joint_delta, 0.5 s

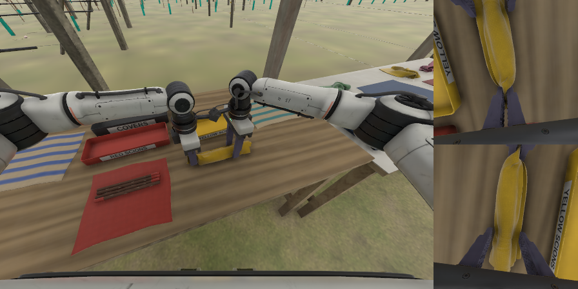R joints 84 18 -89 78 -94 87 -50, 514 -62 27, -1 3 -100, 94 33 0, 56. L joints 87 26 -94 96 87 -85 -1, 459 88 25, 0 0 -100, -94 -34 0, 7. Torso joints 353. Base. Head 0 49. Camera 148 0 469, 66 0 -75, 0 -100 0

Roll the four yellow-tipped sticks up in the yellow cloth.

R504500502501503504501500 L500500500500500500500540 B500500500 E500500
